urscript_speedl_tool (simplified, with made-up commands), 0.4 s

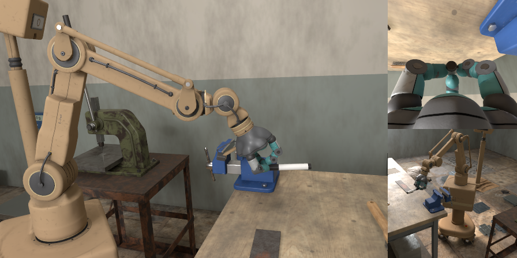R 185 340 864, 51 86 -5, 52 -27 81, 11, tips 0 -19 108, 17 10 109, -7 4 101. Camera 1361, -2 25 97, 100 7 0

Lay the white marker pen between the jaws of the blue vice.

speedl(in_tool([0.048, -0.017, -0.059, -0.29, 0.18, -0.59]), a=5)
rq_move(255)
set_thumb([0.000, -0.001, 0.000])
set_index([0.003, 0.003, 0.003])
set_middle([0.001, 0.000, 0.000])
